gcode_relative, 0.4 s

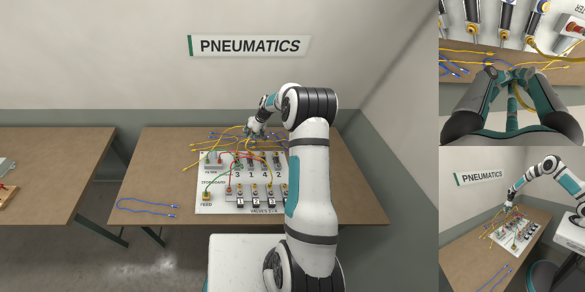R 722 12 183, 16 19 -97, 64 73 24, 10, tips 0 -8 143, 10 -3 145, 10 11 145, -9 13 145, -10 -3 146. Base. Camera 21 186 933, 64 0 -77, 0 -100 0

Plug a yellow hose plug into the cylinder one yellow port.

G91 G1 X-30.4 Y-13.1 Z-53.7 A0.0 B-0.5 C1.2 S0.0
M100 (middle) -1.2 1.0 -0.3
